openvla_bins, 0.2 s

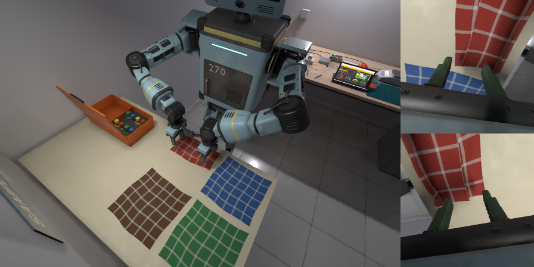R -121 32 980, -4 63 77, -54 64 -55, 55. L 33 113 920, -4 64 76, 55 -63 56, 55. Base. Camera 831, 6 -67 -74

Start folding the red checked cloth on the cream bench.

127 129 128 129 128 128 128 127 129 128 129 129 127 128 128 128 128
